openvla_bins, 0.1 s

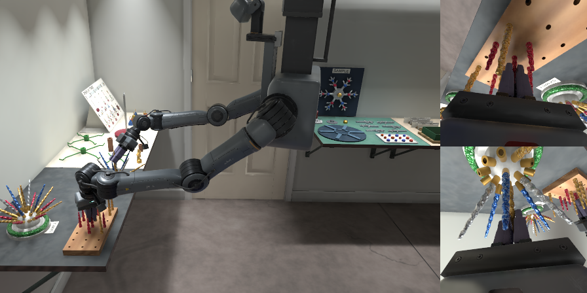R -476 58 1605, -57 81 -18, 66 31 -68, 9. L -476 261 1325, -18 79 59, -85 18 -49, 8. Base. Camera 1594, 3 -92 -39

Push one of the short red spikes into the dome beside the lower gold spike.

128 128 128 128 128 128 0 128 122 125 128 128 128 0 128 128 128
